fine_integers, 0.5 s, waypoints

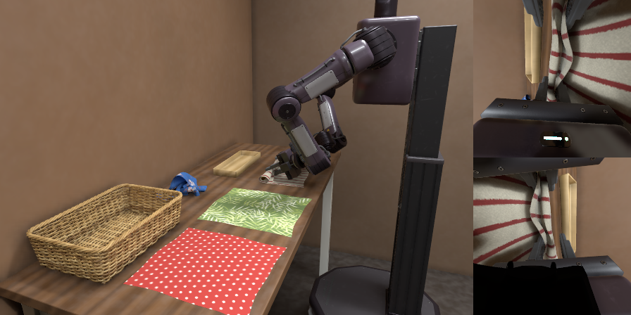R 426 -48 40, 87 14 -47, 47 0 88, 30. L 438 55 27, 87 -14 -47, -47 0 -88, 15. Base. Camera 28 1334 489, 38 -88 -29, -92 -39 -3
42571,-4758,4048,15215,16574,10646,2987,43843,5542,2651,-15224,16578,-10668,1526,0,0,0

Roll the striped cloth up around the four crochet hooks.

40393,-4757,6298,15947,17232,10020,4086,43841,5544,2651,-15218,16576,-10673,1258,-7,8,0
